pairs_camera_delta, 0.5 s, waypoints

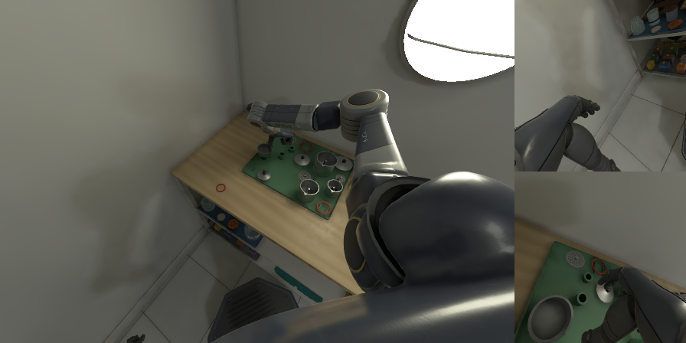R 95 -117 809, 0 61 79, 84 -43 33, 83, tips 15 -2 124, 24 96 125, 7 96 125, -10 40 66, -21 39 60. L -376 619 609, 0 60 80, 50 69 -52, 96, tips 15 12 123, 21 -106 124, 4 -106 125, -13 -107 122, -28 -104 102. Base. Camera 1492, 0 -60 -80

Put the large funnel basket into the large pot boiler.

R: position x=-47 y=-11 z=+20 rotation rx=+0.1 ry=-3.3 rz=-4.0 grip=+1 index index_x=+0 index_y=+0 index_z=+0 middle middle_x=+0 middle_y=+0 middle_z=+0 ring ring_x=+0 ring_y=+0 ring_z=+0 little little_x=+1 little_y=+0 little_z=+0 | L: position x=+0 y=+0 z=-1 rotation rx=-0.1 ry=+0.4 rz=+0.7 | base forward=+0 left=+0 turn_left=+0.0
